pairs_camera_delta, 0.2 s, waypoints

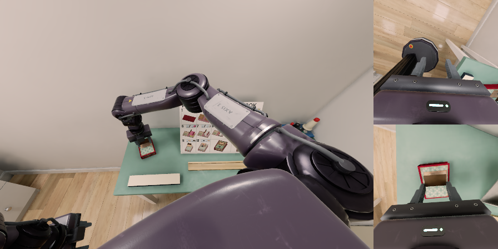R -239 103 704, 0 62 79, 92 -31 24, 53. L -342 377 419, 0 62 78, -30 -75 59, 50. Base. Head -29 52. Camera 1482, 0 -62 -79

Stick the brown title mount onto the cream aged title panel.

R: position x=+1 y=+6 z=+5 rotation rx=+0.2 ry=-0.3 rz=+0.2 grip=-7 | L: position x=+0 y=+0 z=+0 | base forward=+0 left=+0 turn_left=+0.0 | head pan=+0.1 tilt=+0.0
